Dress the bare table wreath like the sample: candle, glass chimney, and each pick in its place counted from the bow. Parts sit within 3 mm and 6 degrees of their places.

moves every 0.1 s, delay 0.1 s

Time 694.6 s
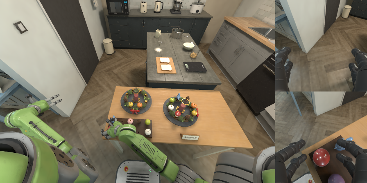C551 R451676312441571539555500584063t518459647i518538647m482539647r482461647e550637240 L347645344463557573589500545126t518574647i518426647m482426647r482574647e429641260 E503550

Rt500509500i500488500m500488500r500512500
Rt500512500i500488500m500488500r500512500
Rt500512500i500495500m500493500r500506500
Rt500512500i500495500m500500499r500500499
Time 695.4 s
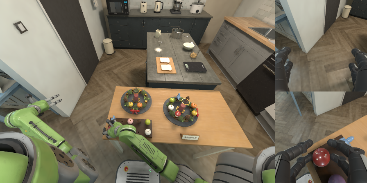C551 R452677312441571539555500584027t518475646i518518645m482526646r482473646e550637240 L347645344463557573589500545126t518574647i518426647m482426647r482574647e429641260 E503550

R501496499t500503499i500495498
R501489499
R501479499
R501470500
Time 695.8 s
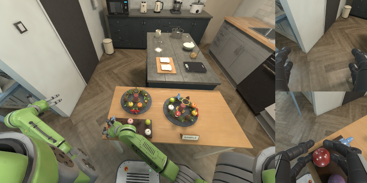C551 R452674312441571539555500584017t518479645i518512643m482526646r482474646e550636240 L347645344463557573589500545126t518574647i518426647m482426647r482574647e429641260 E503550

R501464506
R501461516
R502465528
R503474540
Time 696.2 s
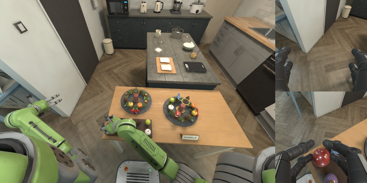C551 R452659317441570539555500584017t518479645i518512643m482526646r482474646e545633245 L347645344463557573589500545126t518574647i518426647m482426647r482574647e429641260 E503550

R503483547
R503490551
R505494552
R508497551
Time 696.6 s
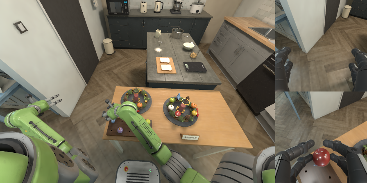C551 R453653337441571538555500584017t518479645i518512643m482526646r482474646e537629257 L347645344463557573589500545126t518574647i518426647m482426647r482574647e429641260 E503550

R511498550
R513498549
R516497548e493493534 Le499499500
R519497548
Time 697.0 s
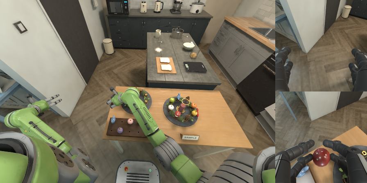C551 R457653358441571538555500584017t518479645i518512643m482526646r482474646e533626271 L347645344463557573589500545126t518574647i518426647m482426647r482574647e429641260 E503550

R522498547
R524498546
R525501545
R525505544
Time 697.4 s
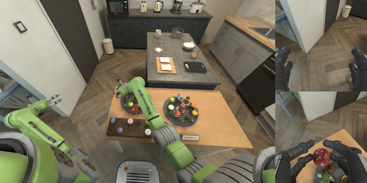C551 R466652378441571538555500584017t518479645i518512643m482526646r482474646e533620285 L347645344463557573589500545126t518574647i518426647m482426647r482574647e429641259 E503550

R523511538
R518518529
R512521517
R507518507
